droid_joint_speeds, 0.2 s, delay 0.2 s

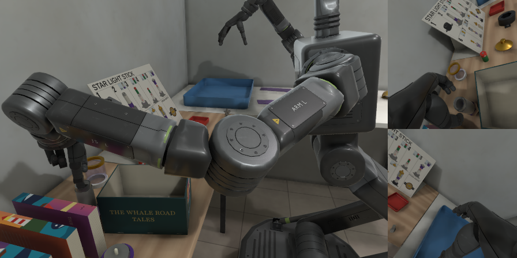R joints 133 85 -75 115 95 -101 30, 375 -402 334, 0 0 -100, 100 0 0, 96, tips 15 -12 123, 21 106 124, 4 106 125, -13 107 122, -28 104 102. L joints 77 59 -43 60 96 -85 -53, 575 458 122, 0 0 -100, -64 76 0, 52, tips 15 -14 124, 23 -80 125, 6 -81 125, -10 -40 66, -22 -39 60. Torso joints 182. Base. Camera 198 812 415, 28 -88 -39, -96 -29 -3

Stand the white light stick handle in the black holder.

[0.00, 0.00, 0.00, 0.00, 0.00, 0.00, 0.00, 0.00, 0.000, 0.000, 0.000, 0.000, 0.000, 0.000, 0.000, 0.000, 0.000, 0.000, 0.000, 0.000, 0.000, 0.000, 0.000, -0.19, -0.01, 0.02, 0.00, 0.02, 0.15, -0.09, 0.46, 0.000, 0.000, 0.000, 0.000, 0.000, 0.000, 0.000, 0.000, 0.000, 0.000, 0.000, 0.000, 0.000, 0.000, 0.000, 0.000, 0.000, 0.000, 0.00]
